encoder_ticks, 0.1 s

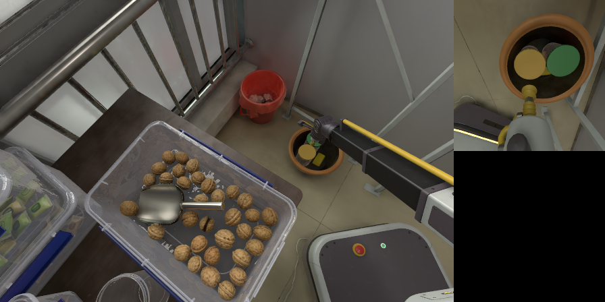R joints -7 54 171 161 0 -53 -45, 698 83 250, 0 0 -100, 79 -61 0, 40. Torso joints 426. Camera 293 472 1279, 40 3 -91, -16 -98 -10
1965,2657,171,161,2049,1441,1538,40,426

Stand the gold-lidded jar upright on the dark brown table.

1965,2659,170,160,2049,1440,1538,40,403
